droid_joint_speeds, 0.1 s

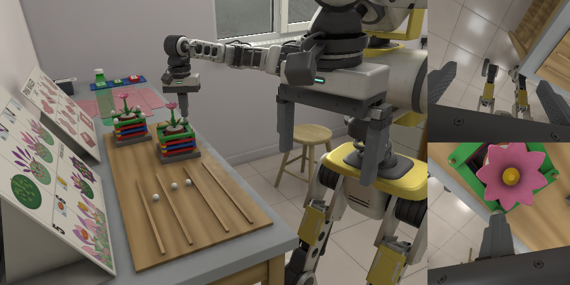R joints 109 105 -93 117 -87 106 -32, 270 -477 1010, 0 0 -100, 69 -72 0, 0. L joints 130 30 -109 87 -57 95 -128, 447 139 1152, 0 0 -100, 0 -100 0, 110. Torso joints 405. Base. Camera 770 339 1355, -54 -72 -43, -78 62 -7

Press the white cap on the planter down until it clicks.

[-0.01, 0.00, -0.01, -0.01, -0.01, -0.01, -0.01, 1.00, 0.00, -0.01, 0.00, 0.00, 0.00, 0.00, 0.00, 0.00, 0.003, 0.000, 0.000, 0.00]
